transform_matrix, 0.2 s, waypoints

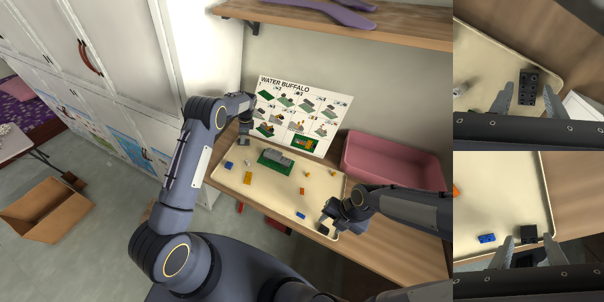R 345 -242 888, 0 1 -100, -31 -95 -1, 47. L 639 175 874, 0 0 -100, 96 29 0, 47. Base. Camera 44 27 1519, 58 23 -78, 37 -93 0
right matrix: 0.949 -0.315 0.003 0.345 -0.315 -0.949 0.006 -0.242 0.001 -0.006 -1.000 0.888; gripper: 0.047
left matrix: -0.293 0.956 -0.002 0.639 0.956 0.293 0.003 0.175 0.004 -0.001 -1.000 0.874; gripper: 0.047
base: 0.000 0.000 0.000

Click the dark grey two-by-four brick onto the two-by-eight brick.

right matrix: 0.949 -0.315 0.003 0.345 -0.315 -0.949 0.006 -0.243 0.001 -0.006 -1.000 0.888
left matrix: -0.292 0.956 0.001 0.638 0.956 0.292 0.003 0.175 0.003 0.001 -1.000 0.858; gripper: 0.044
